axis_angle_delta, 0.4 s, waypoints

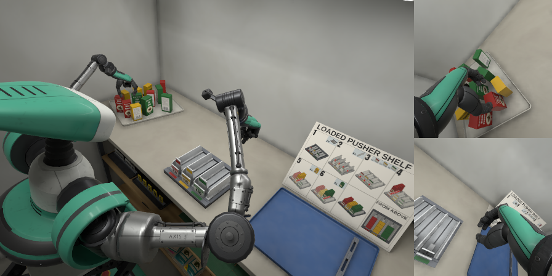R 542 -237 280, -1 1 -100, 100 0 -1, 15, tips 16 32 124, 23 61 126, 7 62 125, -10 40 66, -21 39 60. L 556 527 152, -1 -1 -100, -95 30 0, 52, tips 15 -15 124, 24 -81 125, 6 -82 125, -10 -41 66, -21 -39 59. Base. Camera -18 -588 772, 60 53 -60, 70 -72 6

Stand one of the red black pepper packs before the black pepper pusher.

right position: 0.0 0.0 0.0; gripper: 1.5; thumb: 0.0 0.0 0.0; index: 0.0 0.0 0.0; middle: 0.0 0.0 0.0; ring: 0.0 0.0 0.0; little: 0.0 0.0 -0.1
left position: 0.1 1.4 -1.4; rotation: 0.34 -0.25 -0.91 1.7; gripper: 5.7; thumb: 0.0 0.4 0.0; index: 0.0 -0.1 0.0; middle: 0.0 -0.1 0.0; ring: 0.0 0.0 0.0; little: 0.0 0.0 0.1
base: 0.0 0.0 0.0
